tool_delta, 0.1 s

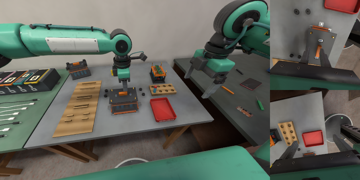R 246 241 275, 0 100 0, 14 -1 -99, 110. L -51 311 340, 0 100 1, 15 1 -99, 30. Base. Head -8 45. Camera 457, 0 71 71, 100 0 0

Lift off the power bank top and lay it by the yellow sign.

R500500500 L486514501499500501500 B500500500 E501500
